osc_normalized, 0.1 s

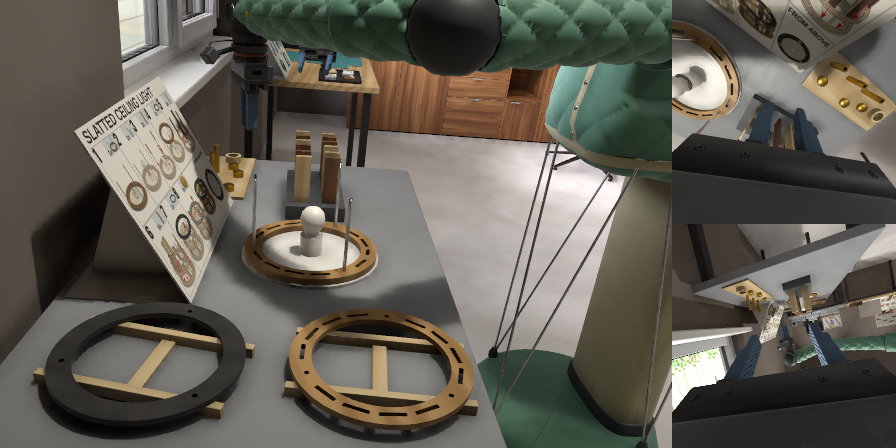R 702 -524 972, 15 89 -42, -99 17 1, 66. L 855 39 952, -1 0 -100, 32 -95 -1, 29. Camera 791 1214 1259, -10 -91 -41, -99 8 8

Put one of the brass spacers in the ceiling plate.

[0.001, 0.001, 0.000, 0.000, 0.000, 0.000, -0.21, 0.115, -0.095, -0.011, -0.008, -0.004, 0.090, 0.48]
